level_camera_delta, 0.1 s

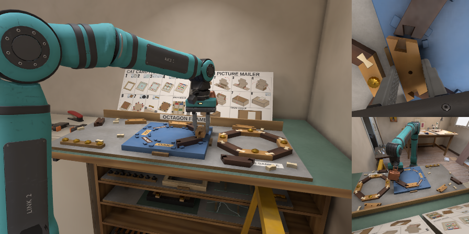R 101 269 812, 5 100 -1, -97 5 25, 35. Base. Camera 338, 0 26 96, 100 -1 0

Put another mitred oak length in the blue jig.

R497509501500500500465 B500500500
